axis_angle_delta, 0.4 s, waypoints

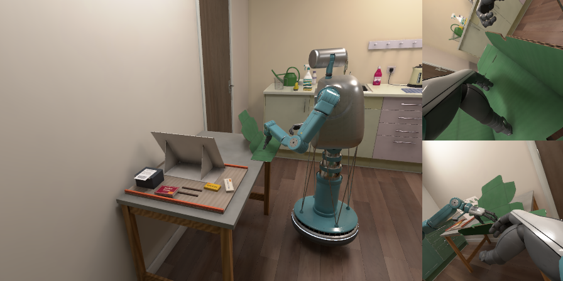R 250 -158 62, -6 95 -30, 99 11 13, 47, tips 15 16 124, 21 77 125, 4 77 125. L 456 21 16, 32 -2 -95, 0 100 -2, 92, tips 14 7 124, 21 -101 125, 4 -99 125. Base. Camera 131 1803 771, 37 -85 -37, -93 -37 -6

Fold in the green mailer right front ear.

right position: 4.5 -0.5 -1.4; rotation: 0.28 0.92 -0.26 7.9; thumb: -0.1 0.0 0.0; index: 0.0 0.0 0.0; middle: 0.0 0.0 0.0
left position: 0.0 0.3 -1.4; rotation: 0.70 0.66 0.28 1.0; gripper: 7.7; thumb: 0.7 -1.5 0.2; index: 0.0 1.6 0.3; middle: 0.0 0.0 0.0
base: 0.1 0.0 0.0
